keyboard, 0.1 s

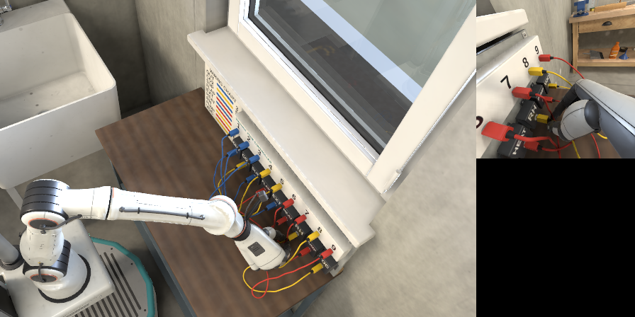R 217 1182 486, 47 75 47, 51 21 -84, 0, tips 21 54 177, 23 79 179, 9 62 105, -14 57 94, -30 55 85. Base. Camera 1248, 5 83 55, 100 -7 0

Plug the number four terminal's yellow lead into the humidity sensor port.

> thumb 0 -1 0 index 1 -2 0
